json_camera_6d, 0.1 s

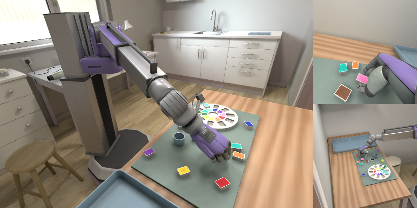R 210 157 527, 40 63 66, 61 36 -71, 16, tips 15 24 122, 15 72 123, 7 36 86, -9 32 78, -18 32 70. Base. Camera 1245, -6 -87 -48
{"arm": {"position": [0.210, 0.157, 0.527], "rotation": [0.684, -0.689, 0.239, 0.608, 0.356, -0.710], "gripper": 0.016, "thumb": [0.015, 0.024, 0.122], "index": [0.015, 0.072, 0.123], "middle": [0.007, 0.036, 0.086], "ring": [-0.009, 0.032, 0.078], "little": [-0.018, 0.032, 0.070]}, "base": [0.000, 0.000, 0.000]}

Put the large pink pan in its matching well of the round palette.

{"arm": {"position": [0.210, 0.165, 0.532], "rotation": [0.684, -0.690, 0.239, 0.608, 0.356, -0.710], "gripper": 0.015, "thumb": [0.015, 0.026, 0.122], "index": [0.015, 0.073, 0.123], "middle": [0.006, 0.036, 0.086], "ring": [-0.009, 0.031, 0.077], "little": [-0.018, 0.032, 0.070]}, "base": [0.000, 0.000, 0.000]}
